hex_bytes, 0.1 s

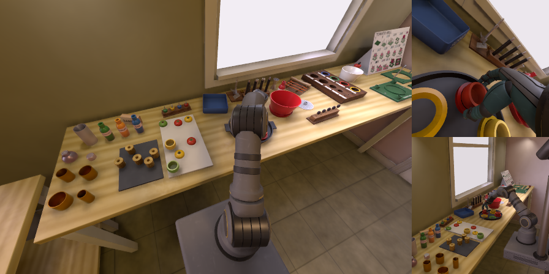R 238 578 665, 0 100 0, 20 0 98, 62, tips 12 2 105, 20 77 105, 6 77 105. Base. Camera 614, 0 76 65, 100 0 0

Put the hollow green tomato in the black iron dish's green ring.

8227D2784800800800303800800800800800800800800800800800800
